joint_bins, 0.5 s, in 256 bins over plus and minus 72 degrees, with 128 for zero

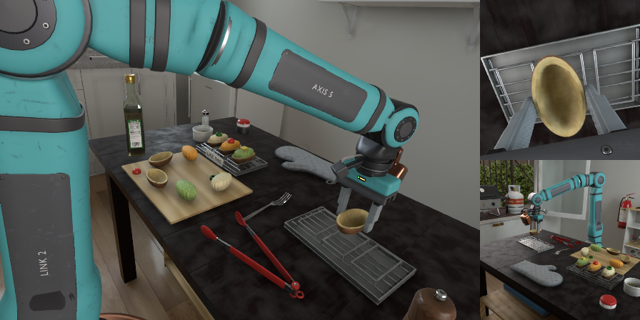R joints 8 0 110 0 71 -15, 634 -81 107, 0 0 -100, -13 99 0, 57. Camera 140 -382 474, 47 77 -44, 87 -49 8

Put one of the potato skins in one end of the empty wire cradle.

136 133 126 129 124 122 127
